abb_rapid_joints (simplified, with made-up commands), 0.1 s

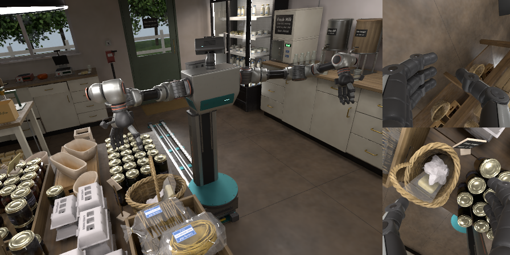R joints 109 74 -82 58 -96 106 -49, 529 -668 353, 17 1 -98, -83 -54 -15, 117, tips 0 -68 145, 23 67 146, 0 67 146, -23 67 147. L joints 82 66 -57 69 -91 80 -34, 673 510 330, 53 -21 -82, 66 -51 55, 28, tips 0 24 145, 23 -22 146, 0 -22 146, -23 -22 147. Torso joints 678. Base. Camera 1424 -765 830, -83 35 -44, 43 90 -8
T_ROB_R: MoveAbsJ [109.4,74.1,-82.3,58.3,-96.4,105.7,-49.2], v10, fine, tool0;
T_ROB_R: g_MoveTo 117.3;
T_ROB_R: Set_thumb [0.0,-68.0,145.0];
T_ROB_R: Set_index [23.0,67.3,146.3];
T_ROB_R: Set_middle [0.0,67.0,146.4];
T_ROB_R: Set_ring [-23.0,67.1,146.5];
T_ROB_L: MoveAbsJ [81.9,65.7,-56.7,69.1,-90.9,80.3,-33.7], v10, fine, tool0;
T_ROB_L: g_MoveTo 28.0;
T_ROB_L: Set_thumb [0.0,23.6,144.8];
T_ROB_L: Set_index [23.0,-21.7,146.2];
T_ROB_L: Set_middle [0.0,-22.1,146.4];
T_ROB_L: Set_ring [-23.0,-22.1,146.8];
Set_torso [678.0];
Set_base [0.0,0.0,0.0];

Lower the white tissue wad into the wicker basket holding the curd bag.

Stop;
